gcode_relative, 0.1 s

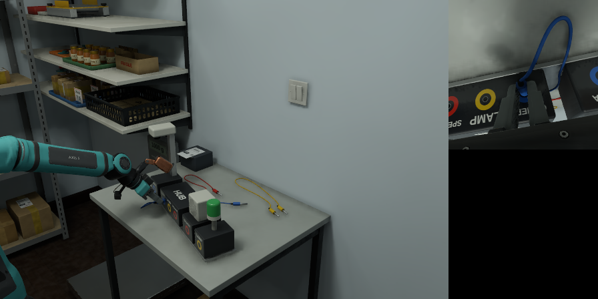R 603 -60 55, 58 -26 -77, 40 91 0, 13. Base. Camera -305 -1092 816, 73 57 -38, 61 -79 -2

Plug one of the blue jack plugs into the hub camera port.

G91 G1 X0.0 Y0.0 Z0.0 A0.0 B0.0 C0.0 S0.0
